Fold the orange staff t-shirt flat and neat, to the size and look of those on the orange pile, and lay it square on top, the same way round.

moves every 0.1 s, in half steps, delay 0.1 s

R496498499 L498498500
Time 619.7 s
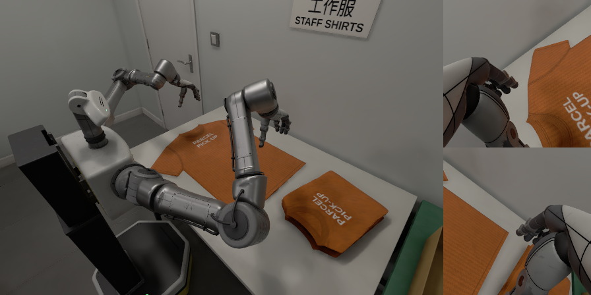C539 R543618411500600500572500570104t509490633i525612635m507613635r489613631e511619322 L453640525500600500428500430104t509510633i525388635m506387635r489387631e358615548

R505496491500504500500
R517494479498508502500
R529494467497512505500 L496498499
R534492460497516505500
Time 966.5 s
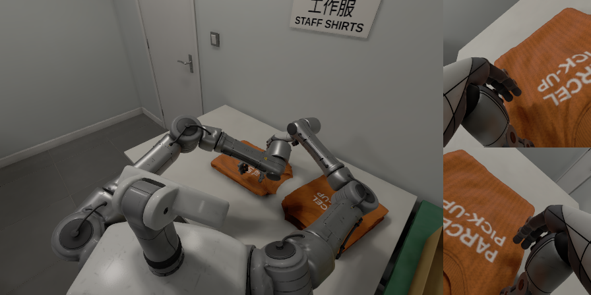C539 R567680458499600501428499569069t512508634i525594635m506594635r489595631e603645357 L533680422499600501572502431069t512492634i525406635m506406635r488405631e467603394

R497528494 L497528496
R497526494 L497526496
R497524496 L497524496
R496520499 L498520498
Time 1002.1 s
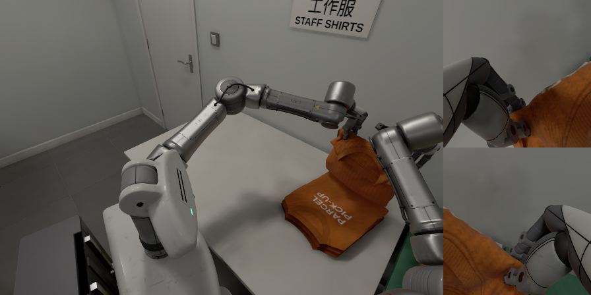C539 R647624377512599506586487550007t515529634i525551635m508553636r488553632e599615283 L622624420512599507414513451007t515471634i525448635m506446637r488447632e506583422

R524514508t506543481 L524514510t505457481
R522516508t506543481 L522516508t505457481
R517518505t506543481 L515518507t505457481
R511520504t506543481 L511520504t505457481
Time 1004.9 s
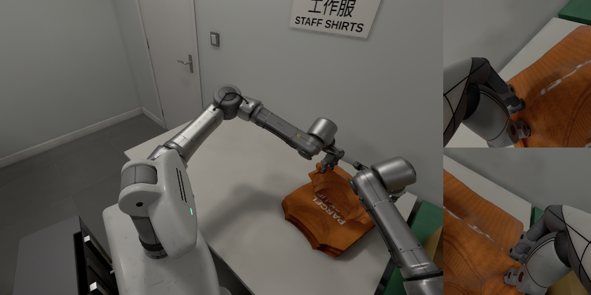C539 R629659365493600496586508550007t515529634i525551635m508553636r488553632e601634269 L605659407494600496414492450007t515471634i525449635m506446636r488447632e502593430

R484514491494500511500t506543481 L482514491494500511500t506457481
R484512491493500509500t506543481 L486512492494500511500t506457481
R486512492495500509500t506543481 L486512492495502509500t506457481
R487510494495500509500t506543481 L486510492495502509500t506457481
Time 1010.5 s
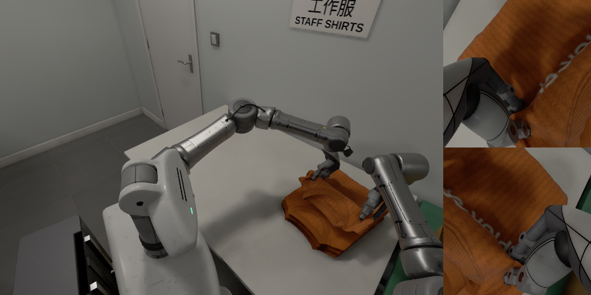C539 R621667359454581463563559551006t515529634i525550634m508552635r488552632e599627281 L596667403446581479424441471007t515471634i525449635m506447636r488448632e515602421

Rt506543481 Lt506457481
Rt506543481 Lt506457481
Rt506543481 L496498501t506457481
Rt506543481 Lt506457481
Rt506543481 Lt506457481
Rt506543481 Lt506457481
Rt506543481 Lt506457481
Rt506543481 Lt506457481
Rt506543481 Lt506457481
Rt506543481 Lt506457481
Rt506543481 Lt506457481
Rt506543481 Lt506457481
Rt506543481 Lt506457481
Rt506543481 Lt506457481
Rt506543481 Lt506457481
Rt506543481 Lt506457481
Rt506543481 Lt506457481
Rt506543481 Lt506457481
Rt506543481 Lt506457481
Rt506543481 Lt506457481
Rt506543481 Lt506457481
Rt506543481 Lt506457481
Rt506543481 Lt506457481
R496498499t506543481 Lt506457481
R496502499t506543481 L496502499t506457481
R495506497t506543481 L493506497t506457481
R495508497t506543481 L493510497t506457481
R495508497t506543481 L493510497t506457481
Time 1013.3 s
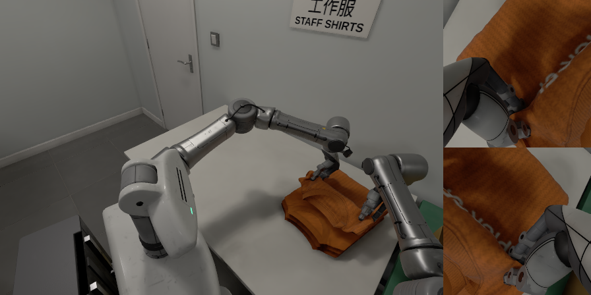C539 R621668359454581463563559551006t515529634i525550634m508552635r488552632e600628281 L595668402446581479424441471007t515471634i525449635m506447636r488448632e515602421

R493510497t506543481 L491510497t506457481
R493510495500498500500t506543481 L491510495t506457481
R493510497t506543481 L491510495500498500500t506457481
R493512497t506543481 L491512495t506457481
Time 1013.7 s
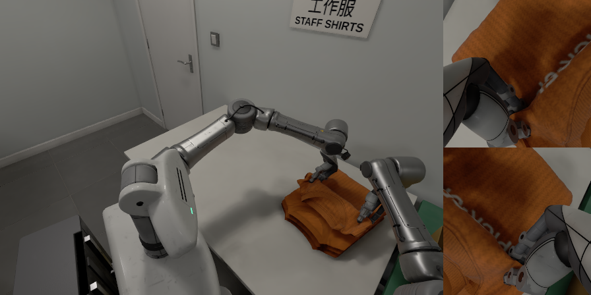C539 R620671358455581463563559551006t515529634i525550634m508552635r488552632e600630280 L594671402446581479424441471007t515471634i525449635m506447636r488448632e515603422

R493514497t506543481 L493512497t506457481
R495514497500498500500t506543481 L493514497500500500500t506457481e505506495
R495512497502500498500t506543481 L493514497502498498500t506457481
R493512495503500493500t506543481 L493512497503498493500t506457481
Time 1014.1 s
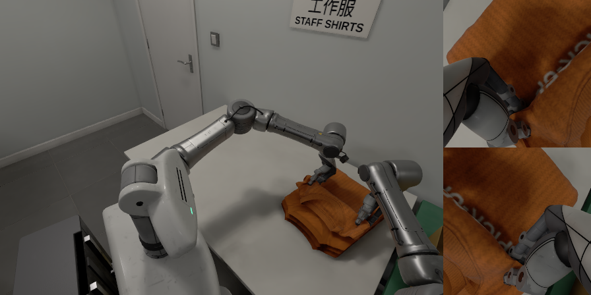C539 R619674358455581463562558552006t515529634i525550634m508552635r488552632e600632279 L594674401446581478425442470007t515471634i525449635m506447636r488448632e514604423

R493512495507502491500t506543481 L492512499505498491500t506457481
R493512495509502490500t506543481 L492512499504498489500t506457481
R495512497509504490500t506543481 L493512497504496487500t506457481
R495508497509504490500t506543481 L494508499506496487500t506457481
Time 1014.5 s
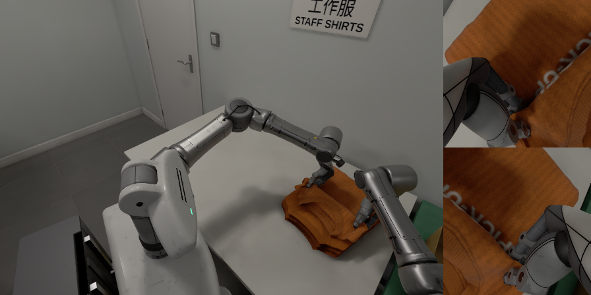C539 R619677357459585467566553553006t515529634i525550634m508553636r488552632e600634275 L593677401451585480422447467007t515471634i525449635m506447636r488448632e512603425

R493506497510504488500t506543481 L494506499507496485500t506457481
R495502495511504484500t506543481 L493502497509496482500t506457481
R493502497513504482500t506543481 L493502497509496480500t506457481
R493502497513506482500t506543481 L493502497509496480500t506457481
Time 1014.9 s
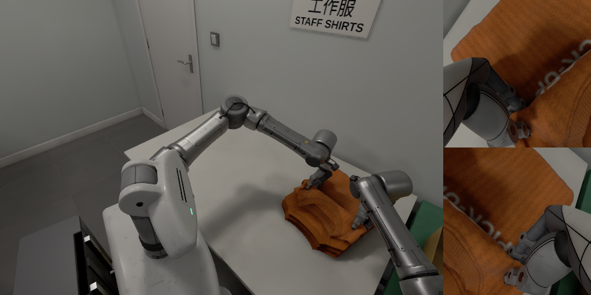C539 R618678357467591474572542555006t515529634i525551634m508553636r488552632e601637269 L593679401461591483418458462007t515471634i525449635m506447636r488448632e507602429

R493500497513506482500t506543481 L493500497509496480500t506457481
R495500497511504484500t506543481 L494500499509496480500t505457481
R495500497511504484500t506543481 L494500499509496482500t505457481e486498511
R495500497512504486500t506543481 L493502497507496483500t505457481
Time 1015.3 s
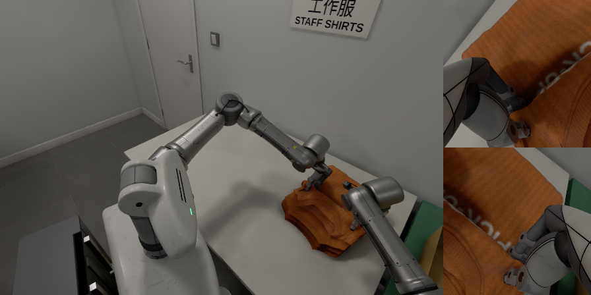C539 R618679357478596483579528555006t515530634i525551635m508553636r488553632e601639263 L592679400475596489414472457007t515471634i525448635m506446637r488447632e503601432

R495502497510504486500t505543481e499506482 L495500497507496485500t505457481
R498500498508504486500t505543481 L496500499506496487500t505457481
R496500499508504488500t505543481 L498500498506496487500t505457481
R496500499507502491500t505542481 L496500499504498489500t505457482
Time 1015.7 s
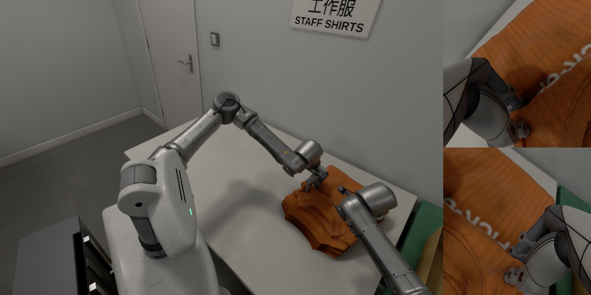C539 R618679357487599491582516554006t515530634i525551635m508553636r488553632e601641259 L592679400486599493413484453007t515471634i525448635m506446637r488447632e500600434

Rt505542481 Lt505458482
R498498500502500498500t505542481 L498500500t505458482
Rt505542481 Lt505458482
Rt505542481 Lt505458482
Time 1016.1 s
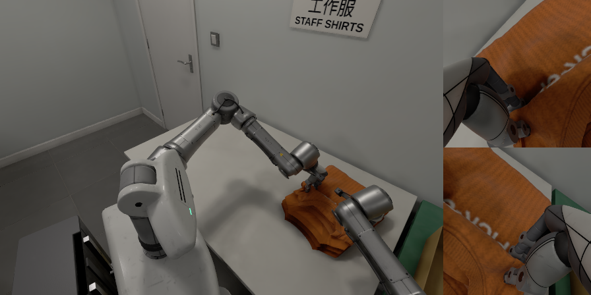C539 R618679357491599494583511554006t515530634i525551635m508554636r488553632e600642258 L592679400490599495413489452007t515470634i525448635m506446637r488447632e499601435

Rt505542481 Lt505458482
R498500498502502498500t505542481 L496500499503498495500t505458482
R498500498505502493500t505542481 L496500499505498491500t505458482
R496500499508504488500t505542481 L496500499506496489500t505458482
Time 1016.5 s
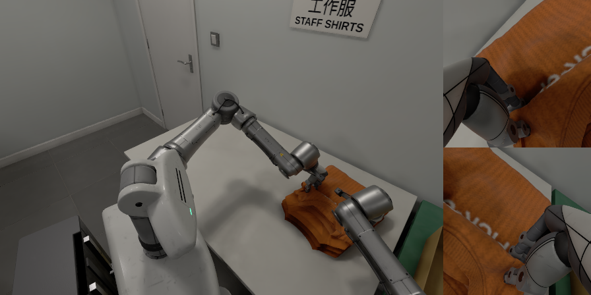C539 R618679357492599494584510554006t515530634i525551635m508554636r488553632e600642258 L592679400491599495413490452007t515470634i525448635m506446637r488447632e499601435

R496500499508504486500t505542481 L496500499508496486500t505458482
R495502497508504486500t505542481 L495500497508496486500t505458482e500508502
R498502498508502488500t505542481 L498500498508496486500t505458482
Rt505542481 L498500498t505458482
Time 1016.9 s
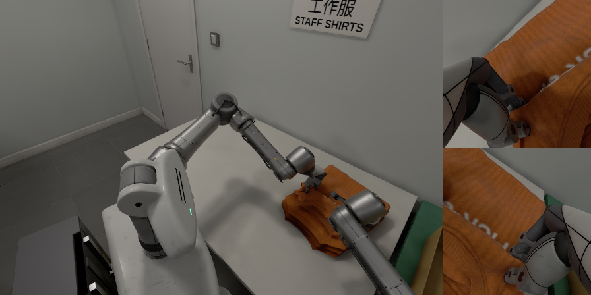C539 R618679357500600500585500552006t515530634i525551635m508554636r488553632e600644255 L592680400500600500414500449007t515470634i525448635m506445637r488447632e498603436

R498500498t505542481 Lt505458482
Rt505542481 Lt505458482m499516491
Rt505542481 Lt505458482
Rt505541483 L498500498500500498500t505459483m499516491
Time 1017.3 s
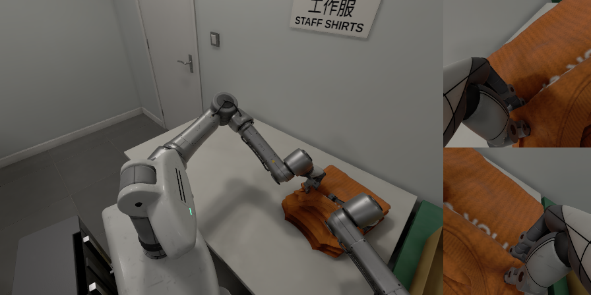C539 R618680357503600502585497552006t515530634i525551635m508554636r488553632e600645254 L592680400503600502414504448007t515470634i525447635m506445637r488447632e498603436

R496500499t503533488i496488494m498495495r500506501 Lt503467488i496513493m498507494r500495501
R493500497t499507498i501515502m499517500r500523502 L493498497t499493498i501484503m500481501r500477502
R493500497t497482500i502532502m499532500r500535501 L491498495t497518500i501465501m500465500r500466500
R493500495t496473501i504537500m499536500r500534499 L491498495t496527501i499464500m499465499r501465498
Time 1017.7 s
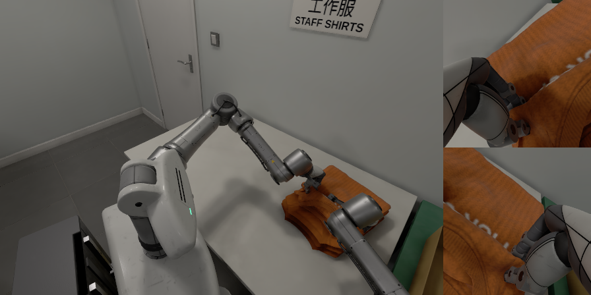C539 R617680357503600502585497552008t516533634i521557636m508558636r488560633e600646254 L592680400503600502415504448010t516467633i526443636m507440637r488439634e498604437

R491498495t495470499i502529497m498526498r500519497 L493500497t495530500i498475497m498478497r501479497
R491498495t498484499i500515498m499512499r500509497 L493498497t498515499i498487498m499491497
R491498497t500497499i500505499m500503499 L491498495t500502499i499496499m500498499
R491498497t500500501i500498500 L491498495
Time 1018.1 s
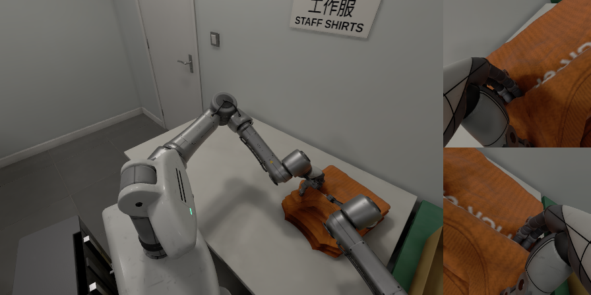C539 R616680356503600502585497552072t511505634i525593635m506594635r488592632e599646253 L590680399504600502414504448071t511495634i525408635m506407635r489406631e498604437

R491498497t500508501i500493501m500497500r500497500 L491500495t500497500
R491500495t501514500i499489500m500495500r500493500 L491502497
R491500495t501518499i499489500m500494500 L491502497
R491500495t500512498m500494499r500493500 L493502495
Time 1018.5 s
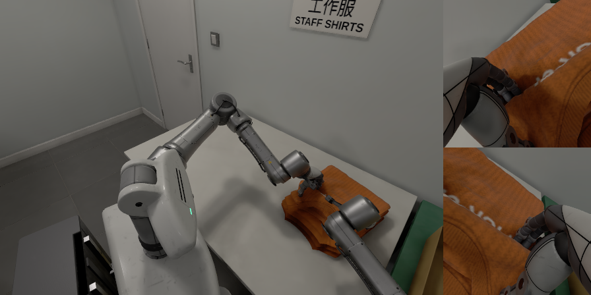C539 R615680355503600502586497552063t512511635i525588636m507591635r488591631e599646253 L589680398504600502414504448070t512492634i525406635m506406635r489405631e497604437

R493498495t500506499i500494499m500493499r500493500 L493502495
R493498495t499501500i500495500m500493500r500490500 L491502495
R491500497t499499500r500491500 L491502495t500500501
R491500497t499499500r500493500 L491502495
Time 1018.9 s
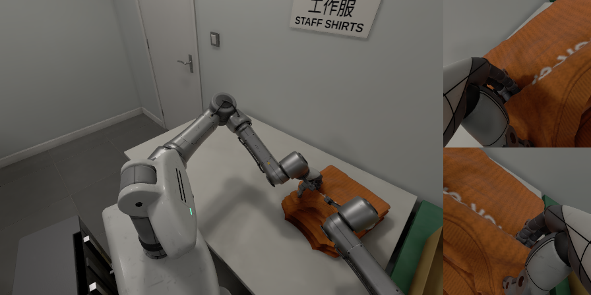C539 R614680355503600502585497552042t514523633i524579635m507583634r488582631e599646252 L588681398504600502414504448069t512492634i525406635m506406635r489405631e497604438

R491500495m500497500r500495500 L491502495
R491498495 L491502495
R491500495 L491500495
R493500495i501499500r500498500 L493500497t500499500i500502500m500501500r500502500
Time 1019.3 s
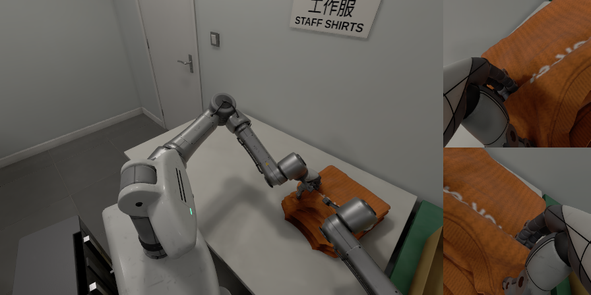C539 R612680354503600502585497552041t514522633i524577635m506580635r488574631e599647252 L586681397504600502414504448069t512491634i525406635m506406635r489405631e497605438

R493500495t500499500m500499500 L493500497t500494499i500505500m500503499r500506500
R491500495 L491500495t500489499i500508500m500504499
R491500495 L491500495t500490499i500507500m500505500r500506500
R491500495t500499501m500499500 L491500495t500494500i500506500m500505500r500507500
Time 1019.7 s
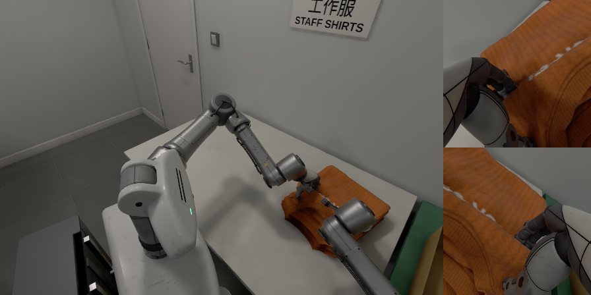C539 R611681353503600502585497552041t514521633i525577635m507579635r488573631e599647251 L585682396504600502414504448060t513486634i525410635m506408635r489410631e496605438

R491498495 L491500495t500498500i500505500m500505500r500507500
R491500495 L491502495t499500500m500505500r500507500
R491500495t500501500i500499500m500499500r500499500 L491502495i500503500r500505500
Rm500498500 L491502495m500503500r500504500
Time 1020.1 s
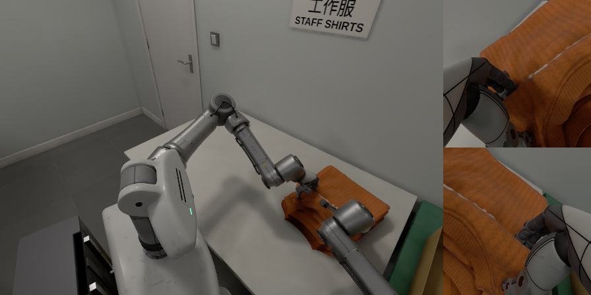C539 R610681352503600502585497552041t514520634i525577635m507579635r488573631e599647251 L584682395504600502414504448049t514480634i525416635m506414635r489418631e496605438

R493498497 L493502497i500502500r500503500
Ri500499500r500499500 Li500502500m500502500
Lr500502500
R498500500i500499500r500499500 Lm500502500
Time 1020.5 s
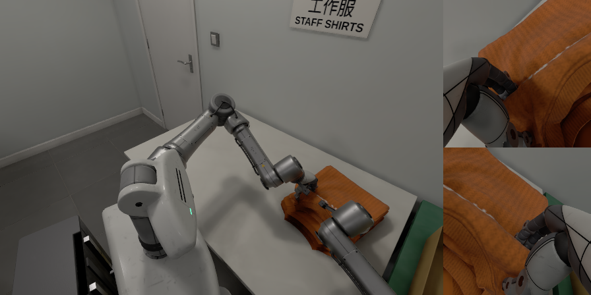C539 R609681352503600502585497552040t514521634i525576635m507578635r488572631e599648250 L583683395504600502414504448047t514480634i525417635m506417635r489422631e496606439

Li500502500
Rt500501500 Lr499502500
Rm500499500r500499500
Ri500499500
Lr500501500
Rm500499500r500499500
Ri500499500
Lm500501500
Rt500501500m500499500
Rr500499500
Ri500499500m500498500
hold
Rt500501500r500499500
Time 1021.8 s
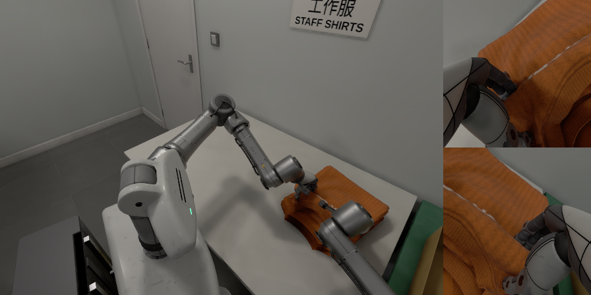C539 R609681352503600502585497552037t514522634i525574635m507576636r488570631e599648250 L583683395504600502414504448046t513481634i525418636m506418635r488424631e496606439

Ri500498500
Rr500499500
Rt500501500
Rm500498500r500499500
Rt500501500
Rt500501500r500498500
Rt500502500i500498500
hold
Rm500498500
Rr500499500
Rt500501500i500498500r500498500
Rt500502500m500498500
hold
Ri499498499m500498499r500498499
Rt500502499m500498499
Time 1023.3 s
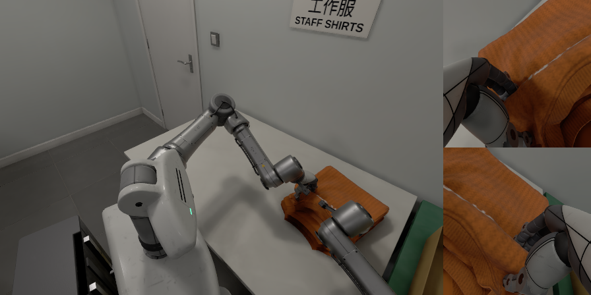C539 R609681352503600502585497552030t514526634i525570635m507573636r488566631e599648250 L583683395504600502414504448046t513481634i525418636m506418635r488424631e496606439

Rt500502500i500498500
Rm500498500r500499500
hold
Rr500499500
Rt500502500i500498500m500498500r500498500
hold
Rt500503499i500497499r500498500
Rm500498499r500498500
hold
Rt500502500i499498500m500498500
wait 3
Ri500498499r500499500
hold
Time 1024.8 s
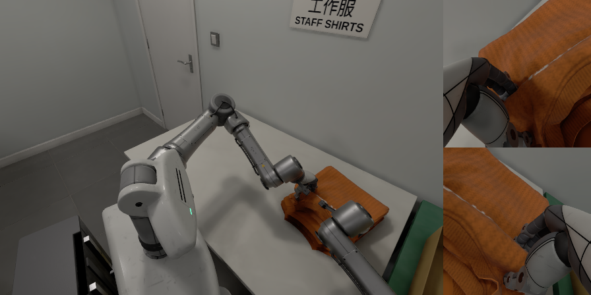C539 R609681352503600502585497552025t515528634i525568635m507569636r488563632e599648250 L583683395504600502414504448046t513481634i525419636m506418635r488424631e496606439

Rt500503500
Ri500498500
hold
Ri500497500m500498500r500499499
Rr500498499
Rt500503499
Ri500497499m500498499r500498500
R498498498m500498499
hold
R498498498502502498500 L498498498502500498500
R498496498503502495500 L498498498503500495500
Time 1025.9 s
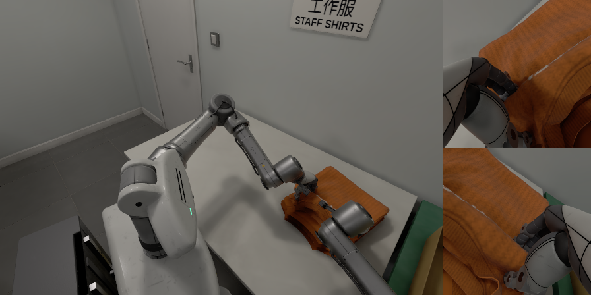C539 R609681352503600502586497552022t515529634i526566636m507568636r488561632e599648250 L583683395504600502414504448046t513481634i525419636m506419635r488424631e496606439

R496496499503500493500 L496498499503500495500
R496496499505500491500 L496496499505500493500i500501500
R496498499505500491500 L495496497505498491500
R495496497507500491500 L495496497504498489500
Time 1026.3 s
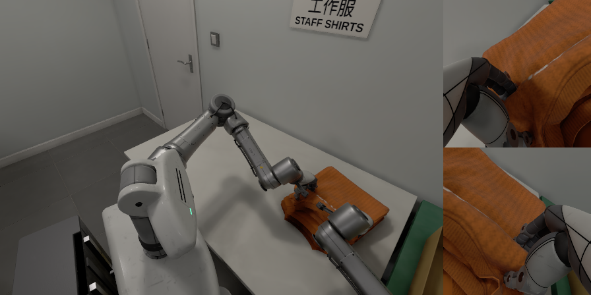C539 R609681352508600505586491551022t515529634i526566636m507568636r488561632e598649250 L583682395508600505415510449046t513481634i525419636m506419635r488424631e496606439

R493496497506500489500 L493496497506500489500
R493496497506500487500 L493496497508500488500m500501500
R493496497506500487500 L493496497508500488500
R493496497508500488500 L493498497508500488500i500501500r500501500
